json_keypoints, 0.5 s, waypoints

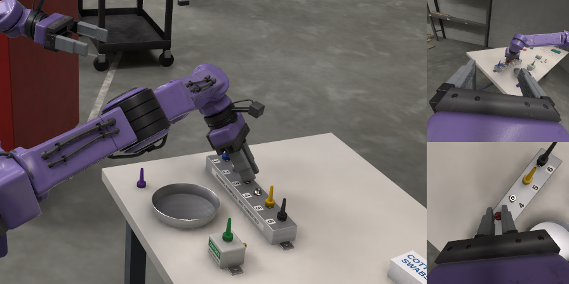R 661 -7 60, 39 -36 -85, -68 -73 0, 19. L 427 358 241, 74 -67 -10, -67 -74 0, 94. Camera -22 -1131 819, 41 78 -47, 90 -43 8
{"right": {"points": [613.8, 36.3, 161.7, 673.8, 7.1, 60.1, 647.4, -21.3, 60.1]}, "left": {"points": [338.0, 437.9, 253.7, 388.5, 315.7, 241.1, 464.8, 400.3, 241.2]}}

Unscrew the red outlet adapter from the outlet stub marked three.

{"right": {"points": [597.7, -2.8, 162.0, 661.4, 5.2, 60.1, 660.8, -14.8, 60.1]}, "left": {"points": [338.4, 437.8, 253.6, 388.9, 315.6, 241.0, 465.2, 400.3, 241.1]}}
